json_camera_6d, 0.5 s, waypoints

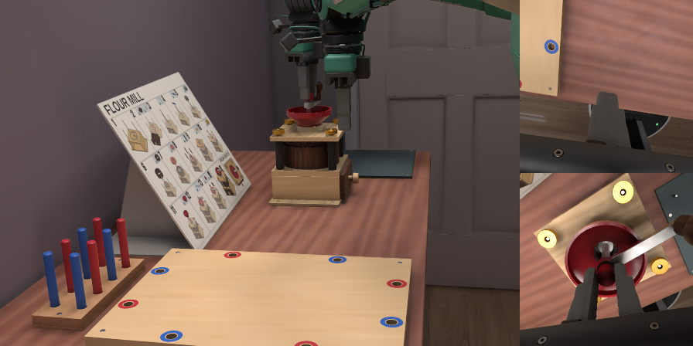R 107 -177 1468, 5 96 27, 57 -25 79, 18. L 146 -86 1148, 6 96 26, 25 -27 93, 0. Base. Camera 1253, -6 -96 -26
{"right": {"position": [0.107, -0.177, 1.468], "rotation": [-0.823, -0.114, 0.556, 0.565, -0.254, 0.785], "gripper": 0.018}, "left": {"position": [0.146, -0.086, 1.148], "rotation": [-0.967, -0.012, 0.254, 0.248, -0.271, 0.930], "gripper": 0.000}, "base": [0.000, 0.000, 0.000]}

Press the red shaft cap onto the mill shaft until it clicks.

{"right": {"position": [0.108, -0.162, 1.472], "rotation": [-0.823, -0.114, 0.556, 0.565, -0.254, 0.785], "gripper": 0.000}, "left": {"position": [0.146, -0.087, 1.148], "rotation": [-0.967, -0.012, 0.254, 0.248, -0.270, 0.930], "gripper": 0.000}, "base": [0.000, 0.000, 0.000]}
